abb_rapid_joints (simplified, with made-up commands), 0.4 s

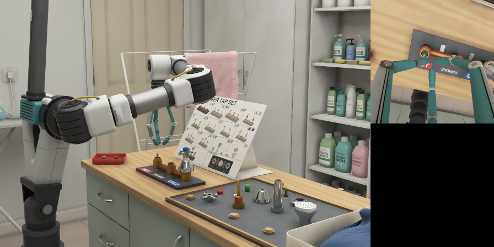R joints 111 24 -90 94 -76 96 -2, 489 13 1001, 0 -1 -100, -30 -95 1, 17, tips 0 -15 200, 13 7 199, -13 7 199. Torso joints 273. Base. Camera -575 -1607 1430, 58 79 -18, 81 -59 -1
MoveAbsJ [110.6,23.7,-89.6,94.0,-76.2,95.9,-1.7], v10, fine, tool0;
g_MoveTo 17.1;
Set_thumb [0.0,-15.0,199.6];
Set_index [13.2,7.1,199.0];
Set_middle [-12.9,7.3,199.3];
Set_torso [272.8];
Set_base [0.0,0.0,0.0];

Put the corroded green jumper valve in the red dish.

MoveAbsJ [110.1,21.3,-90.1,92.8,-76.9,94.2,1.8], v60, fine, tool0;
g_MoveTo 17.6;
Set_thumb [0.0,-15.2,199.7];
Set_index [13.5,7.3,199.1];
Set_torso [271.4];
